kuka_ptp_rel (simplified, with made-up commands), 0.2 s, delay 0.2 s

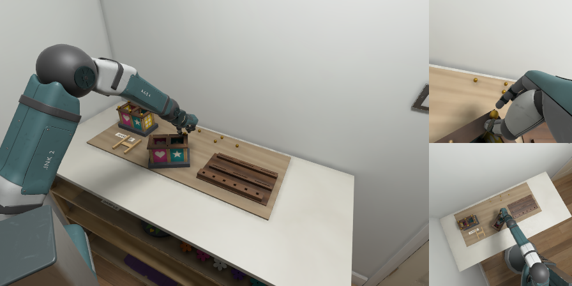R joints 60 35 99 5 31, 407 -545 135, 34 4 -94, 9 -100 0, 14, tips 16 26 125, 15 67 125, 7 44 66. Torso joints 604. Base. Camera -340 -194 724, 65 -44 -62, -53 -85 4

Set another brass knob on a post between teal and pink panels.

GRIP(13.1)
SET_middle({middle_x 0.1, middle_y -0.2, middle_z 2.2})
